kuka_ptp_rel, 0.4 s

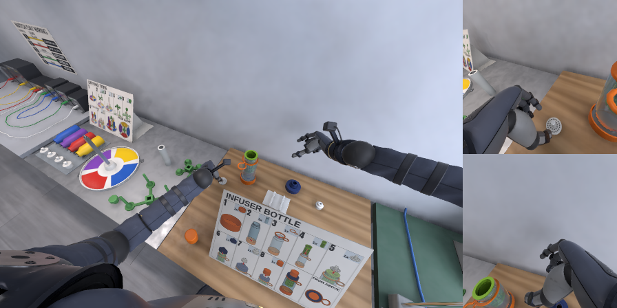R joints 80 52 -101 101 -143 29 -69, 622 -144 273, 17 65 -74, 97 -26 0, 49, tips 15 3 125, 15 90 126, 6 44 74, -10 40 66, -22 39 59. L joints 16 24 -36 93 -4 -62 86, 568 168 74, 24 -32 -92, -80 -60 0, 26, tips 15 -18 125, 15 -75 126, 6 -43 74, -10 -40 66, -22 -39 60. Torso joints 844. Base. Camera 126 15 752, 65 13 -75, 20 -98 0

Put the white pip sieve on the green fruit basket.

R: GRIP(49.2)
L: PTP_REL {A1 0.33, A2 -1.61, A3 -0.43, A4 -3.48, A5 -1.38, A6 2.25, A7 0.52}
L: GRIP(17.7)
L: SET_thumb({thumb_x 0.1, thumb_y -6.2, thumb_z 0.0})
L: SET_index({index_x 0.1, index_y 6.2, index_z 0.0})
